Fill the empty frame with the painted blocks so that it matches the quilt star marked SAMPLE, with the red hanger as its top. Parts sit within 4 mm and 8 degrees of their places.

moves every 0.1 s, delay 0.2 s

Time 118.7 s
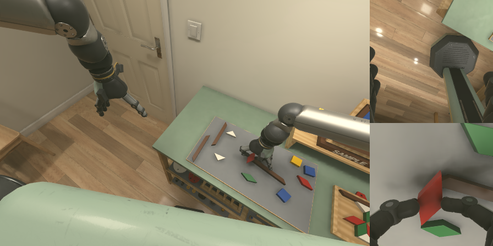C554 R578668321500600500592500462023t500478629i523582643m500518630r477587641e626566278 L441602339499600499599500483126t500576645i523426647m500426647r477426647e387498297

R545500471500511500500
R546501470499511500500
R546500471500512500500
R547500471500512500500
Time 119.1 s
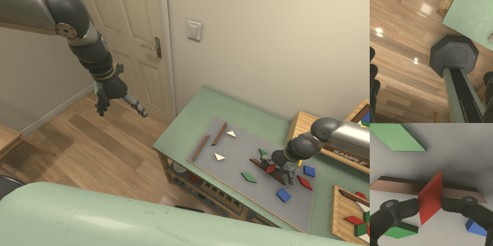C554 R598669308500600500584500446023t500478629i523582643m500518630r477587641e636563258 L441602339499600499599500483126t500576645i523426647m500426647r477426647e387498297

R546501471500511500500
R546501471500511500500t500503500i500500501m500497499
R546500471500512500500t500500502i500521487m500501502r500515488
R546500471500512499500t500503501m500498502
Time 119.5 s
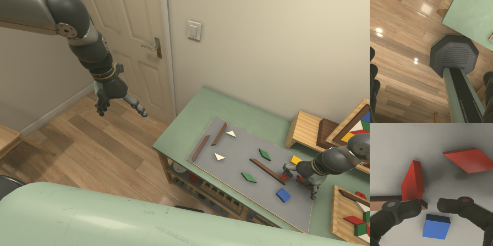C554 R618670296499600500574500432016t500480627i523582643m500514629r477587641e641559240 L441602339499600499599500483126t500576645i523426647m500426647r477426647e387498298

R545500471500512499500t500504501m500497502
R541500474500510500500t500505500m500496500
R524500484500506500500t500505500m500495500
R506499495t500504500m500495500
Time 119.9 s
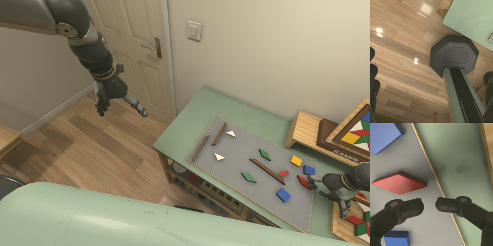C554 R638670284500600500560500420011t500483629i523601630m500512631r477601630e642555225 L441602339499600499599500483126t500576645i523426647m500426647r477426647e387498298

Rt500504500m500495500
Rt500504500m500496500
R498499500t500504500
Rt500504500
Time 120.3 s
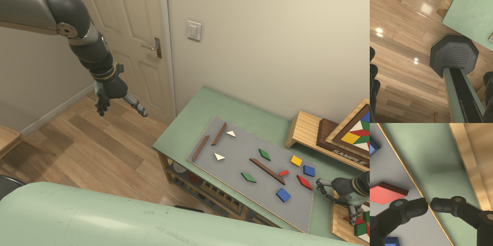C554 R642670281500600500558500418001t500488629i523602629m500506631r477602629e642554221 L441602339499600499599501483126t500576645i523426647m500426647r477426647e387498298

R498498500t500498500m500506500
R496496502500501500500t500494500m500509500
R491494506500503500500t500490500m500512500
R484494511500505500500t500488501m500512500
